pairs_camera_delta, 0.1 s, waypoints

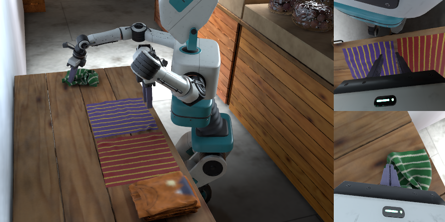R -537 -175 2158, -39 72 58, 30 -49 81, 2. L -87 -39 1785, 3 83 56, 31 53 -79, 45. Base. Camera 1864, 6 -84 -53

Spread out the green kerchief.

R: position x=+6 y=-38 z=-30 rotation rx=-0.7 ry=+0.8 rz=+0.2 grip=+1 | L: position x=+0 y=-1 z=+0 rotation rx=+0.0 ry=+0.0 rz=+0.1 | base forward=+0 left=+0 turn_left=-0.1
